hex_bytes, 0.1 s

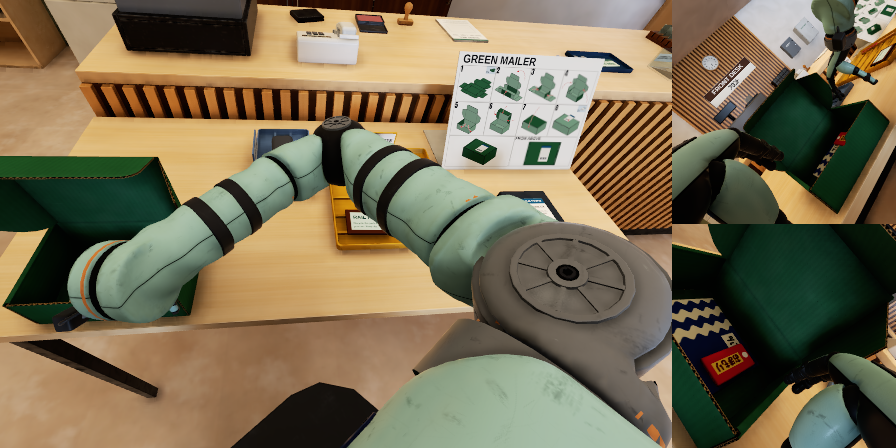R -219 457 229, -2 100 1, -30 -2 95, 81, tips 13 -11 103, 18 89 104, 4 90 105. L -469 373 9, 10 92 39, -23 40 -89, 81, tips 13 10 103, 17 -89 104, 3 -89 105. Base. Head -41 46. Camera 1356, 7 79 61, 100 -9 0

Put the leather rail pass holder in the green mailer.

6E780C7FE8098007CA000800800800800800800800800800800800800800800800000800800800800800800800800800800800800800800
